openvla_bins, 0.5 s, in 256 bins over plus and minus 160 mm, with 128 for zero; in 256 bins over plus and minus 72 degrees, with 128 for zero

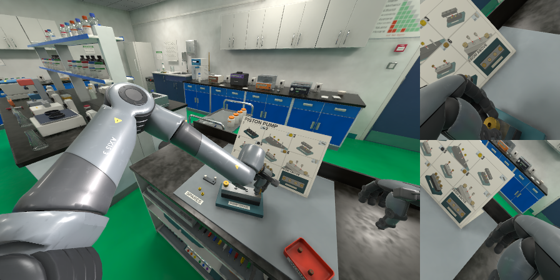R 444 191 378, 0 85 52, 40 -48 78, 57, tips 17 10 124, 27 83 125, 6 84 125, -16 84 121. L 204 205 577, -6 89 45, -74 27 -62, 14, tips 16 -29 124, 25 -59 124, 6 -61 125, -13 -42 57. Base. Camera 585, 0 -85 -52

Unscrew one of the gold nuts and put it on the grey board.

128 128 128 128 128 128 152 128 128 128 128 128 128 128 128 128 128 128 128 126 127 131 126 40 74 1 128 128 128 128 128 128 128 128 128 128 128 128 128 128 128
